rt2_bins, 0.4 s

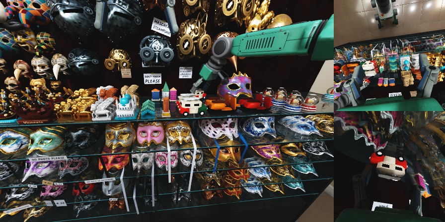R 688 -283 1182, 46 20 -87, -40 92 0, 79. L 401 -9 1374, 0 0 -100, 0 100 0, 116. Base. Camera 134 -18 1325, 90 -15 -41, -17 -99 0

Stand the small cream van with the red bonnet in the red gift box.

0 126 127 136 128 128 128 79 128 128 128 128 128 128 0 128 128 128
